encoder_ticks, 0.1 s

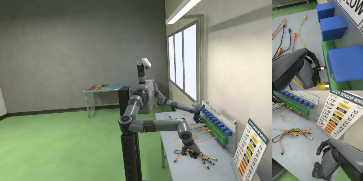R joints -14 72 11 107 91 -75 -7, 419 -450 194, -37 17 -91, 89 34 -30, 12, tips 17 26 108, 26 66 109, 6 44 75, -13 41 67. L joints 17 41 -32 92 26 -89 161, 574 344 65, 49 -21 -85, 45 -77 45, 0, tips 14 -36 107, 25 -57 110, 6 -45 64, -14 -43 57. Torso joints 810. Base. Camera 407 -1436 849, -27 94 -22, 96 26 -9
1886,2863,2169,3262,3081,1194,1971,12,17,26,108,26,66,109,6,44,75,-13,41,67,2246,2517,1687,3099,2345,1033,3881,0,14,-36,107,25,-57,110,6,-45,64,-14,-43,57,810,0,0,2048

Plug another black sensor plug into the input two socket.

1893,2862,2161,3254,3081,1195,1967,12,17,26,107,26,66,109,6,43,74,-13,41,67,2236,2491,1701,3096,2285,1060,3880,0,20,-55,95,23,-34,93,6,-45,64,-13,-43,56,811,0,0,2048
